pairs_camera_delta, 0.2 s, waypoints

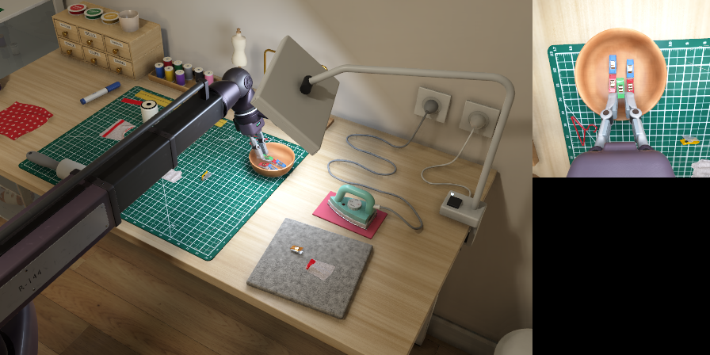R -11 -63 1461, 30 83 48, -51 56 -65, 9. Camera 943, 0 -76 -65

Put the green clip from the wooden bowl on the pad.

position x=+0 y=-8 z=-6 rotation rx=-4.5 ry=+4.5 rz=-5.3 grip=-9
